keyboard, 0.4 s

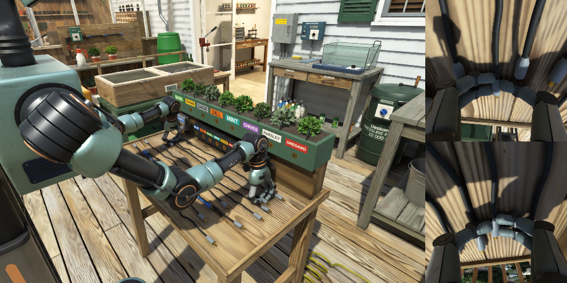R 171 627 709, 17 98 -12, 78 -6 62, 5, tips 0 -13 129, 12 8 130, -12 10 131. L -234 628 1203, -8 98 19, -78 6 -62, 5, tips 0 12 129, 12 -9 129, -12 -11 131. Base. Camera 629, -1 47 89, 100 3 0

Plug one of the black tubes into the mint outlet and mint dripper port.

R> a3 r23 w3 x5 L> d2 r24 s4 x5 thumb 0 0 2 index 0 -1 2 middle 0 1 2
